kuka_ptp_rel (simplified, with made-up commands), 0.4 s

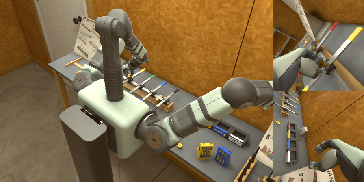R joints 156 32 -21 81 -28 -49 -52, 526 -401 314, 1 0 -100, 76 65 0, 35, tips 12 15 104, 20 63 105, 6 63 105, -9 34 55. L joints 124 5 0 97 41 -18 68, 496 380 93, -1 0 -100, -2 -100 0, 18, tips 13 -24 104, 20 -56 105, 5 -54 105, -8 -34 51. Torso joints 781. Base. Camera -374 -527 1031, 55 53 -65, 69 -73 -2

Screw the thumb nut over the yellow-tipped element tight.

R: PTP_REL {A1 -0.08, A2 0.02, A3 0.01, A4 -0.01, A5 -0.01, A6 0.05, A7 -0.02}
R: GRIP(35.0)
L: PTP_REL {A1 7.74, A2 6.52, A3 -10.31, A4 14.81, A5 -25.88, A6 30.83, A7 -42.30}
L: GRIP(3.2)
L: SET_thumb({thumb_x -0.5, thumb_y 1.7, thumb_z 0.6})
L: SET_ring({ring_x 0.0, ring_y -1.0, ring_z -2.2})
